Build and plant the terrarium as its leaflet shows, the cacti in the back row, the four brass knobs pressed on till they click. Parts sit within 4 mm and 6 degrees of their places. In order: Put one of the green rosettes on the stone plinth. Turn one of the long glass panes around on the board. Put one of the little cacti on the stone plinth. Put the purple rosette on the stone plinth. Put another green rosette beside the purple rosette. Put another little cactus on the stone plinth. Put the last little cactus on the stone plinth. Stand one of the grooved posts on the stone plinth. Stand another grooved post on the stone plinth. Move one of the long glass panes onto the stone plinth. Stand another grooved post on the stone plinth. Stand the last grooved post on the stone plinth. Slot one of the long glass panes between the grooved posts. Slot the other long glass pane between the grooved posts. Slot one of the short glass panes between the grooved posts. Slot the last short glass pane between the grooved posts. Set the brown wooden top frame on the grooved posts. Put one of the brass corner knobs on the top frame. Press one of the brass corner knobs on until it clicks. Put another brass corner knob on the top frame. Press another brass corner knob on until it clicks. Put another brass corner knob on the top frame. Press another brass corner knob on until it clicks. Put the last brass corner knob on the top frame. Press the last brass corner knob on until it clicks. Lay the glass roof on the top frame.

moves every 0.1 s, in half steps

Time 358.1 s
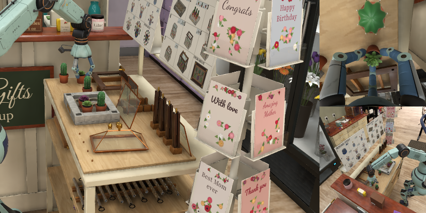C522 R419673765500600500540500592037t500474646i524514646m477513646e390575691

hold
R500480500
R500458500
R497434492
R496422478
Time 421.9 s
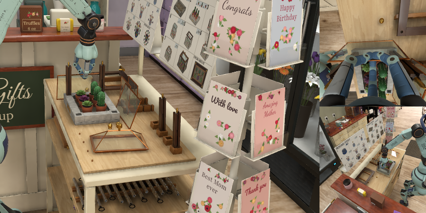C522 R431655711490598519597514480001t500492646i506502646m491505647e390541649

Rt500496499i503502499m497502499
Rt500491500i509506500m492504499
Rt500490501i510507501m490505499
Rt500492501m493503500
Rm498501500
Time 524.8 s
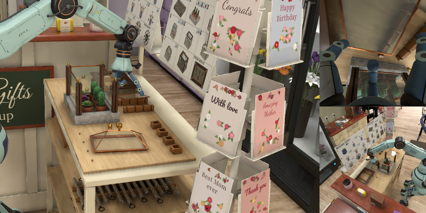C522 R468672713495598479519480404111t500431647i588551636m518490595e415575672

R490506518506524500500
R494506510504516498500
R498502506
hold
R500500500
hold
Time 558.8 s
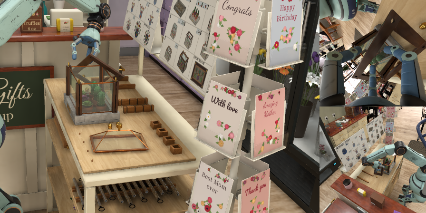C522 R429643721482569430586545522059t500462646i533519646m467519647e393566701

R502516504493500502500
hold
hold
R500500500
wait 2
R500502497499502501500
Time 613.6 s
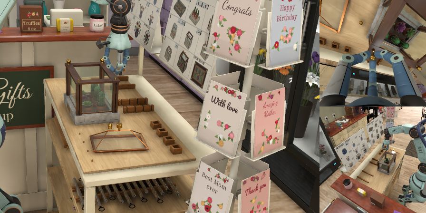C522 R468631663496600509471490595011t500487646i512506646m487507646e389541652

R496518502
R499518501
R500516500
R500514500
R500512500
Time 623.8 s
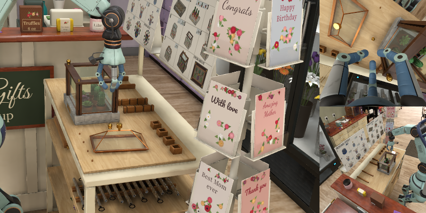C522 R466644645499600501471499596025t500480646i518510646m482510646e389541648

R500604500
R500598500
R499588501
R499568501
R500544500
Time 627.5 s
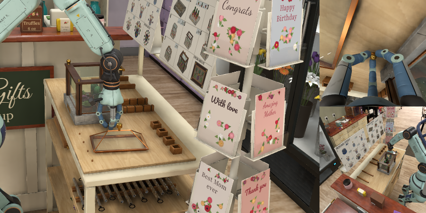C522 R466680645500600500471500596014t500486647i514508647m486508648e407554648

Rt500512493i481490489m519489489
Rt500517490i476487484m524486484
Rt500516491i476488485m523487484
hold
hold
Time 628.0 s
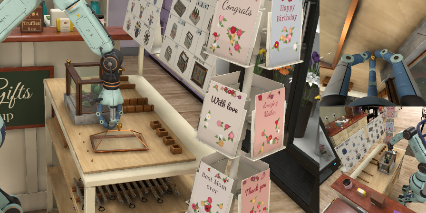C522 R466680645500600500471500596011t500487646i513506647m488506647e407554648

R500478500
R500454497
R497426492
R493406486
R491396486
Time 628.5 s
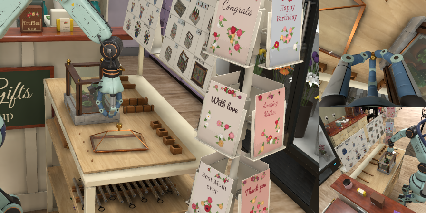C522 R465665644500600500471500596011t500487646i513506647m488506647e399547648

R487394491
R472396499499498501500
R454404507499496501500
R436416518500496500500
R422430525500496500500t500515492i476489485m524489485
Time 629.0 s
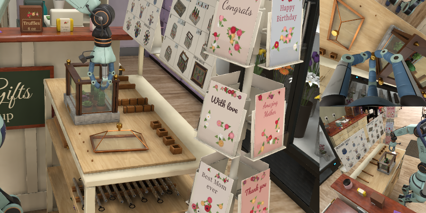C522 R455638644501600500469500595011t500487646i513506647m488506647e378536649

R414452531499494501500
R414472531500494503500
R431488524500496503500
R453496517
R476500509500498503500
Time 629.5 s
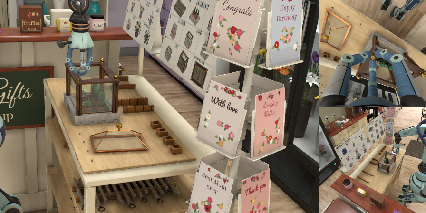C522 R436631651501600499466501594011t500488646i513506647m488506647e358530650

hold
hold
hold
hold
R501510501
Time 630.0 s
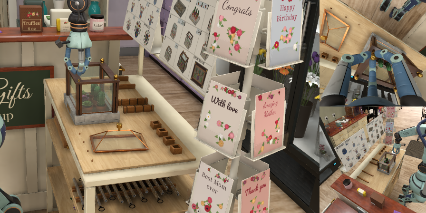C522 R435631651500600499465501594011t500488646i513506647m488506647e358530650

R501520501
R501522501
R500516500i476490485
R500512500
R500512500
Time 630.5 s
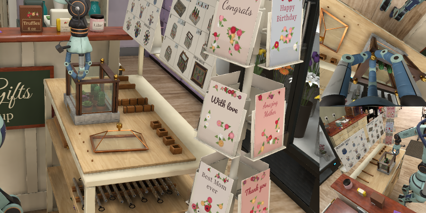C522 R435636651500600499465501594011t500488646i513507647m488506647e360530650

hold
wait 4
Rt500508496i487495493m513494493
Rt500501500i499500500m501500500
Rt500498500i502501500m498501500
Rt500496500i503502500m497502500
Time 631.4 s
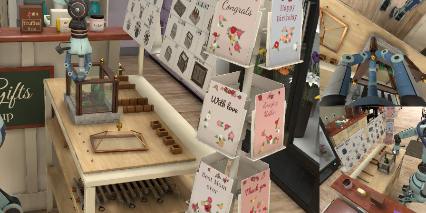C522 R435637651500600499465500594014t500486646i515508647m486508648e361530650

Rt500494500i504502499m495503499
Rt500495500
Ri501501500m498502500
hold
R500496500
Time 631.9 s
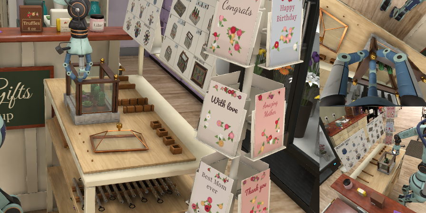C522 R435636651500600499465500594024t500480646i518510647m482511647e361530650

R500486500
R499480501
R497482503t500500501
R499486504
Rm501499499
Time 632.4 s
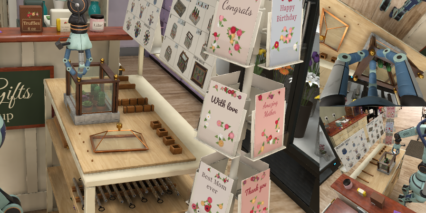C522 R435632652500600499465501594024t500480647i517510647m482511647e358530650

hold
hold
Rt500506500i495498500m504498500
hold
Rt500506500i495497500m504498500
Rt500506500i495497500m504497500
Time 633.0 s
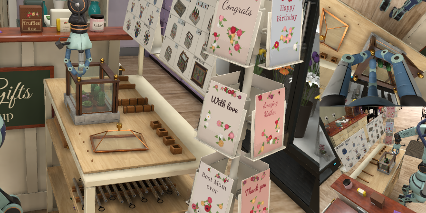C522 R435632652500600499465501594012t500487647i513507647m487508647e358530650

Rt500506500i495497500m504497500
Rt500506500i495497500m504497500
Rt500506500i495497500m505498500
Ri495497500m505498500
R500504500t500503499m505497500
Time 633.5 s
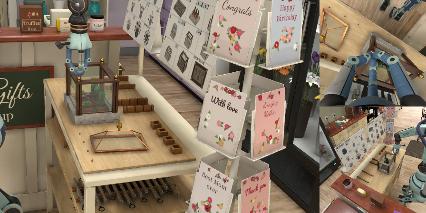C522 R435632652500600499465501594000t500494648i507505648m492505648e358530650

R500512500t500504498i495497497m503498498
R500520500t500505497i494496496m505497497
R500524500t500509496i490493494m508495495
R500524500501500501500
R500524500m508494495
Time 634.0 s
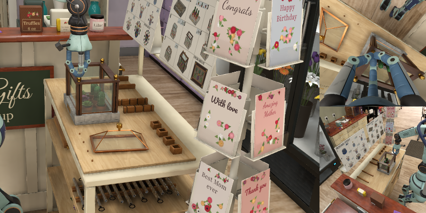C522 R435634652500600500465500594000t500496647i507506648m493506647e359530650

hold
hold
R500514500t500505498i492493495m506494496
R500506500t500496499i500497497m500498498
R499510501500500500500t500487500i508502498m492503499
R499516501t500485500i511504499m490505500
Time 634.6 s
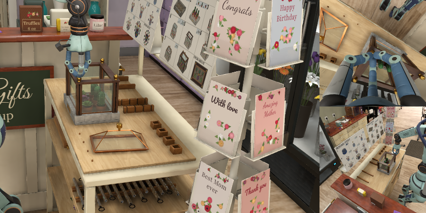C522 R435634652500600500465500594007t500490645i510506646m489506646e359530650

R500518500t500485502
R500516500t500493501
Rt500499500
R500502500
hold
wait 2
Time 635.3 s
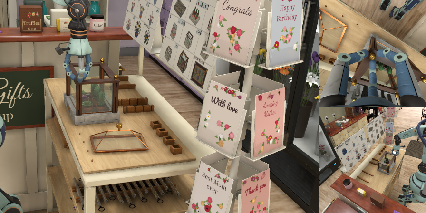C522 R435637652500600500465500594024t500480647i518510646m483510647e361530650

Rt500505500i496498500m505497500
hold
Rt500505500i496498500m505497500
Rt500505500i496498500m505497499
Rt500501500i496498500m501499499
Rt500504498i495497498m506496497
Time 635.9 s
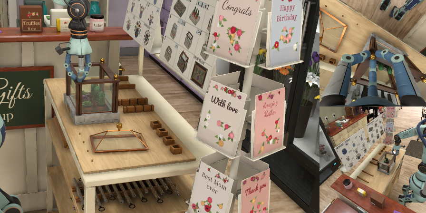C522 R435637652500600500465500594014t500485647i513508647m486508647e361530650

Rt500510494i487493492m515491491
Rt500513493i485492490m517490490
R500498500i486492491
R500494500
R500492500
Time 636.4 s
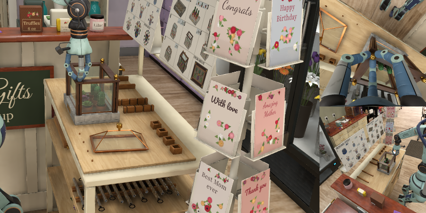C522 R435637652500600500465500594012t500486646i512507646m488507647e360530650

Ri485492491m517490490
Rt500514493i483491489m519489488
Rt500515492i481489488m521488486
Rt500516491i480489486m522488485
hold
Ri480489487
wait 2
R500502500
R500504500
R500502500
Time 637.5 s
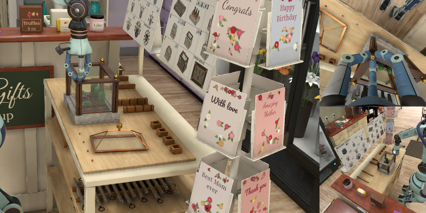C522 R435637652500600500465500594011t500487646i512507646m488507646e361530650

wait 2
Rt500508496i489494494m512494494
Rt500500501i499500500m501500500
Rt500498500i502501500m498501500
Rt500496500i503502500m497502500
Rt500495499i504503499m495503499
Rt500495500i504503500
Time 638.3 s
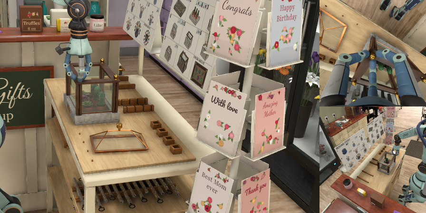C522 R435637652500600500465500594021t500481646i516509646m484510646e361530650

Rt500497500i502502500
hold
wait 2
R500480500t500497500i503501500m498501500
R501460499
R512450487500496500500
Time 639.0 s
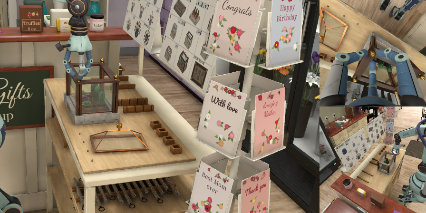C522 R435633652500600500465500594029t500477646i520511646m480511646e359530650

R529452473500490500500
R551482454500484500500
R567514439500480500500
R577534432499476501500
R574540432499476499500
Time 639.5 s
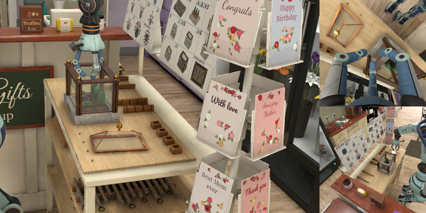C522 R449630639499600501451499587031t500476646i521512646m480512646e371533648

R571548435499478499500
R567554436499478499500
R566560441499480499500
R563564444499480499500
R559566445499480499500
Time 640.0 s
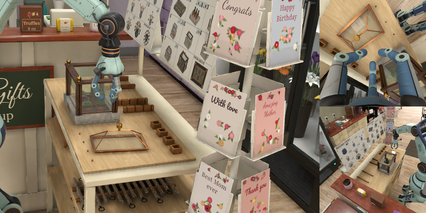C522 R467645623499600500435499576031t500476646i521512646m480512646e393543641

R552562450500484497500
R540546464500488497500
R527530476497492497500
R512514489497496497500
R503506497
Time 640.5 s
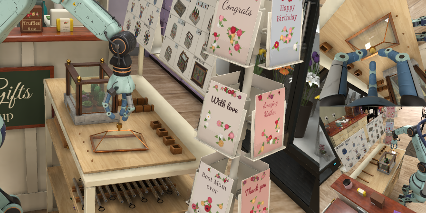C522 R477655614500600500427500569031t500476646i521512646m480512646e404552636

hold
R500500500500500500500
hold
hold
R501518501
R500536503
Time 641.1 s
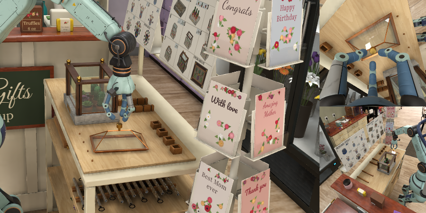C522 R477657614500600500427500569031t500476646i521512646m480512646e404552635

R499540501
R500534500
R500520500
hold
hold
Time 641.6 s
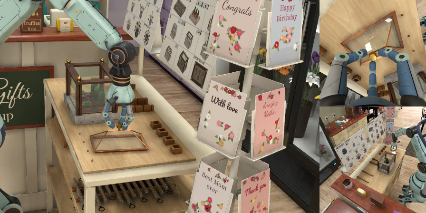C522 R477664614500600500427500569031t500476646i521512646m480512646e407555635

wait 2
Rt500504500i497498500m504498500
hold
Rt500504500i496498500m504498500
Rt500504500i496498500m504498500
Rt500504500m504498500
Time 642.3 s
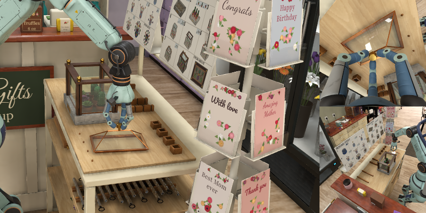C522 R477664614500600500427500569021t500481646i517509646m484509646e407555635

Rt500504500i496498500m504498500
Rt500499500i496498500m504497500
Rt500501499i499499499m501499499
Rt500508496i492495495m508495495
Rt500515493i484491490m516491490
Rt500518491i480488487m520488487
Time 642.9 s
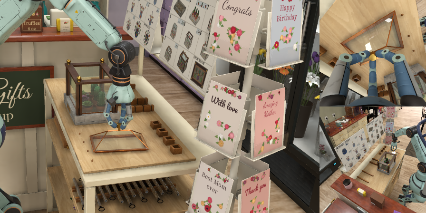C522 R477664614500600500427500569014t500485646i514508646m488507646e407555635

Rt500516492
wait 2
R500478500
R500454500
R500424500
R499402501
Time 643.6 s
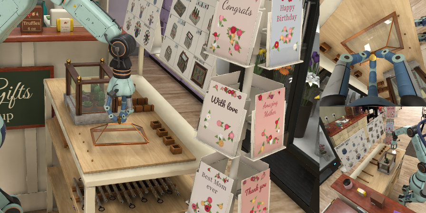C522 R477655614500600500427500569014t500485646i514508646m488507646e404551636

R498392506500504500500
R494390513500508500500
R485398529501518501500
R477410547501528501500
R474426557500534500500
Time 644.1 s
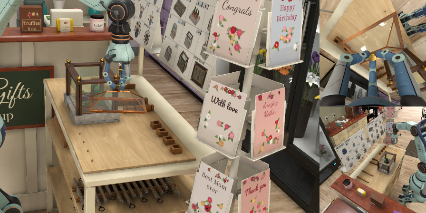C522 R474628620500600500437500578014t500485646i514508646m488507646e392543640

R470440561501536501500
R468450563501538501500
R470454561501538501500
R468458563501538501500
R468462563501538501500
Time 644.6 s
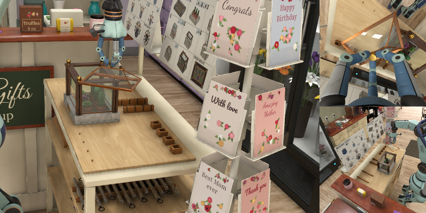C522 R465614637500600500468500595014t500485646i514508646m488507646e380536647

R468468563501538501500
R468472563501538501500
R470480561500538500500
R468486563500538500500
R468492563503538500500
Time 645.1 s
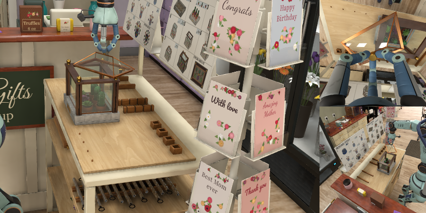C522 R457608654500600499503501600014t500485646i514508646m488507646e371533650

R468496563503538500500
R468500563501538501500
R468504563501538501500
R468506563501538501500
R468508563501538501500
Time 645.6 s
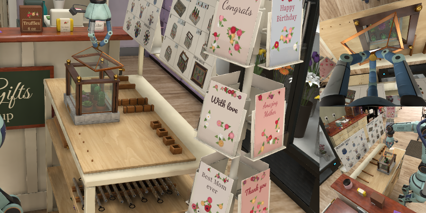C522 R448609671500600499538501592014t500485646i514508646m488507646e365531652

R470510559501536501500
R474510554503532500500
R481518539503524500500
R489524522501514501500
R495518509
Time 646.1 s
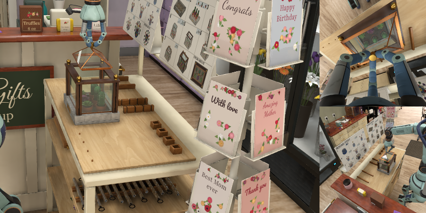C522 R442613683500600500560500580014t500485646i514508646m488507646e363531653

R499506501i482487488m519489488
hold
hold
hold
R501504499499496501500
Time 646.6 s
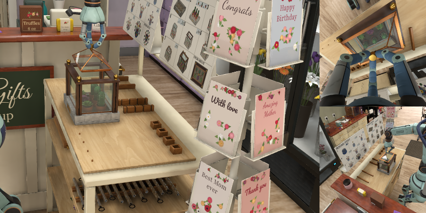C522 R442614683500600500560500580014t500485646i514508646m488507646e364531653

R501512496496494504500
R503520497498494506500
R501526499499496507500
R500522500500500506500
R500516500
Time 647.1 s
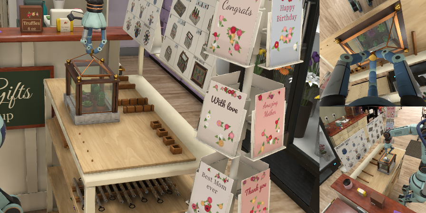C522 R442620682495600498557505582014t500485646i514508646m488507646e368532654

R503510500
R505504497
R510500495
R508500497500500497500
R503502497500500494500
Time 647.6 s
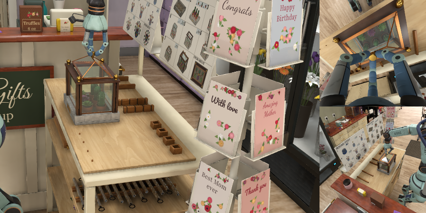C522 R444621682495600498558504582014t500485646i514508646m488507646e369533655

R497504500500500494500
R494506500500500494500
R497506500498498496500
R497504500498498496500
hold
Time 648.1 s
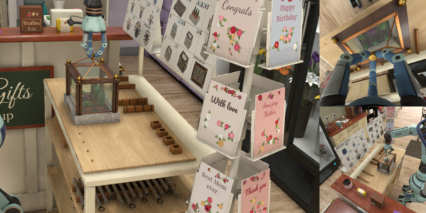C522 R443623682500600498557502582014t500485646i514508646m488507646e367532654

R496498502
R494498500
R494498500
hold
hold
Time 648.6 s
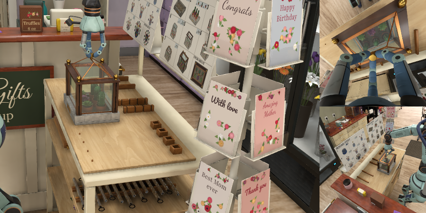C522 R442623682500600498557502582014t500485646i514508646m488507646e366532654

hold
Rm518489488
R500500500t500507496i491494495m509495495
Rt500499500i500500501m500500501
Rt500498500i502501500m498501500
Rt500496500i504502500m497502500
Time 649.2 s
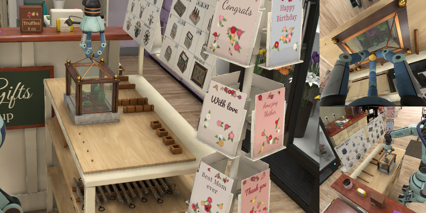C522 R442623682500600498557502582018t500482646i516509646m486508646e366532654

Rt500494500i506503499m493504499
Ri505503500m493504500
Rm495503500
Ri501501501m498501501
hold
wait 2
